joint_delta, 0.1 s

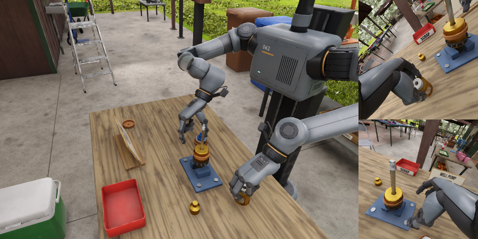R joints 59 40 -49 103 -139 83 -93, 566 29 111, 4 34 -94, 96 -28 -5, 46, tips 17 3 124, 27 89 125, 6 44 74, -13 40 67. L joints 97 91 -123 127 42 -36 78, 548 270 65, -1 0 -100, -100 8 1, 38, tips 16 -20 123, 26 -75 125, 6 -74 124, -14 -42 56. Torso joints 603. Base. Camera 947 519 625, -45 -68 -58, -84 54 1

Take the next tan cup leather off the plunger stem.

R509488500479498496500501t500499500i500500500m500500500r500500500 L501501500501502499499485t503476494i499512498m500512496r500500500 B500500500
